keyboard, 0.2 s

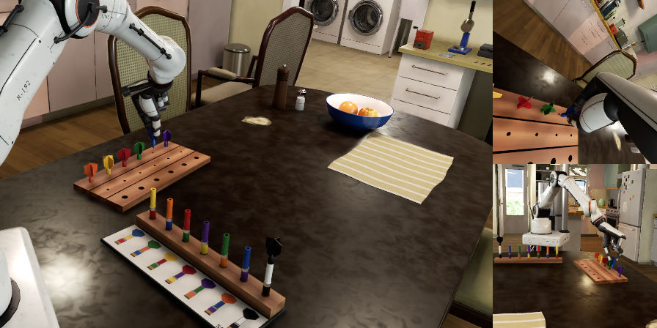R -209 566 1290, 20 97 16, -60 0 80, 0, tips 22 53 176, 23 78 178, 9 63 90, -14 59 80, -31 59 73. Camera 659, 5 45 89, 99 -11 0

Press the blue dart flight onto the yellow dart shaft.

> d6 r20 s34 e4 middle 0 1 -1 ring 0 1 -1
